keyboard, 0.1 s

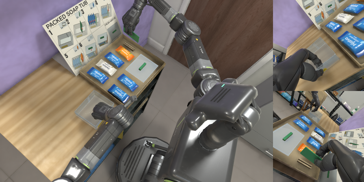R 71 760 781, 0 100 1, -60 1 -80, 0, tips 15 40 124, 23 54 125, 6 52 125, -10 43 56, -22 42 51. L -42 843 306, 1 100 -1, 79 -1 -61, 5, tips 16 -36 124, 24 -56 126, 9 -55 125, -10 -43 56, -22 -42 51. Base. Camera 1733, 12 88 47, 99 -13 0

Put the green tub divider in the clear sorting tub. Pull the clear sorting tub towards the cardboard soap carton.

L> r9 z24 thumb -1 2 0 index 0 -3 0 middle 0 -3 0 ring 0 1 2 little 0 0 2
